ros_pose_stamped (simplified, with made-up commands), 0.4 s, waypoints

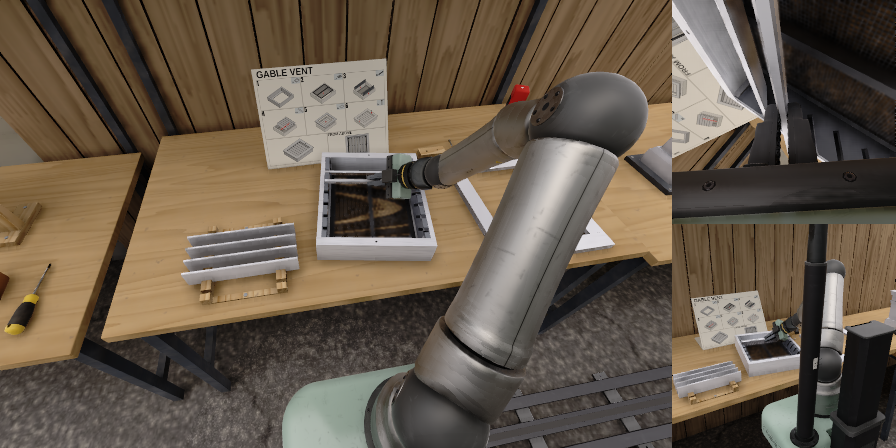R 621 -72 91, 60 52 -60, -76 14 -64, 6. Base. Camera 7 137 696, 62 -10 -78, -17 -99 0
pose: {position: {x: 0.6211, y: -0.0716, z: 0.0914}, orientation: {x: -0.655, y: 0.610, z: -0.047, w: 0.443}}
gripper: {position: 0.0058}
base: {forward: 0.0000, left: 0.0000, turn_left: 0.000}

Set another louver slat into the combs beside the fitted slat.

pose: {position: {x: 0.6408, y: -0.0743, z: 0.0681}, orientation: {x: -0.655, y: 0.610, z: -0.048, w: 0.443}}
gripper: {position: 0.0000}
base: {forward: 0.0000, left: -0.0002, turn_left: 0.000}
